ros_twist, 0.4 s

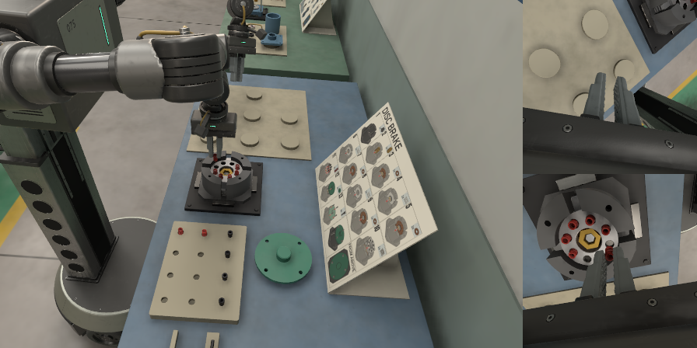R 433 -59 118, 0 0 -100, -100 -5 0, 10. L 450 229 186, 2 -44 -90, -69 -66 30, 12. Base. Camera 583 -790 769, -2 72 -70, 99 9 6

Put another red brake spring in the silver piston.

right_twist: {linear: {x: 0.002, y: 0.010, z: -0.015}, angular: {x: 0.00, y: 0.00, z: 0.00}}
right_gripper: {position: 0.006}
left_twist: {linear: {x: 0.000, y: 0.000, z: 0.000}, angular: {x: 0.00, y: 0.00, z: 0.00}}
left_gripper: {position: 0.012}
cmd_vel: {linear: {x: 0.000, y: 0.000}, angular: {z: 0.000}}
